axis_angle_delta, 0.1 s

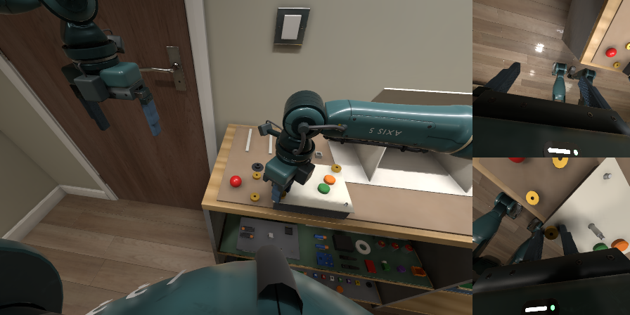R 383 -52 74, 0 0 -100, 82 -57 0, 32. L 394 288 217, 0 0 -100, 0 -100 0, 110. Base. Camera 110 13 437, 71 12 -69, 16 -99 0

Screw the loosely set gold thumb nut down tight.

right position: 0.0 0.0 0.0; gripper: 2.0
